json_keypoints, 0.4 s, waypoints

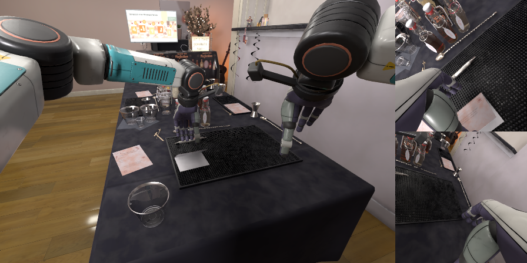R 573 14 204, 0 0 -100, 100 0 0, 93, tips 15 -10 122, 21 103 119, 4 105 123, -13 105 119, -28 101 98. L 653 287 82, -29 -28 -92, -66 -64 40, 82, tips 15 1 122, 21 -96 121, 4 -96 123, -13 -96 120, -28 -96 101. Camera 183 40 402, 79 39 -48, 44 -90 0
{"right": {"points": [572.8, 14.0, 323.6, 516.1, 13.9, 203.6, 629.2, 14.0, 203.5], "thumb": [14.8, -9.7, 122.0], "index": [21.3, 103.4, 119.1], "middle": [3.9, 105.1, 122.9], "ring": [-12.6, 105.4, 119.5], "little": [-28.4, 101.5, 98.4]}, "left": {"points": [687.8, 320.0, 192.5, 619.8, 254.3, 102.7, 687.1, 319.2, 62.2], "thumb": [14.8, 1.0, 122.1], "index": [21.0, -95.8, 121.4], "middle": [3.8, -96.2, 123.0], "ring": [-12.8, -95.9, 120.0], "little": [-27.9, -95.8, 101.4]}}

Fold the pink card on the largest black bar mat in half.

{"right": {"points": [572.7, 14.2, 323.7, 516.0, 14.0, 203.7, 629.1, 14.2, 203.6]}, "left": {"points": [684.9, 335.8, 180.5, 606.7, 255.4, 111.7, 668.8, 319.6, 50.9], "thumb": [14.8, 4.5, 122.0], "index": [21.0, -98.7, 120.7], "middle": [3.8, -99.4, 123.0], "ring": [-12.8, -100.0, 118.9], "little": [-27.8, -98.0, 100.5]}}
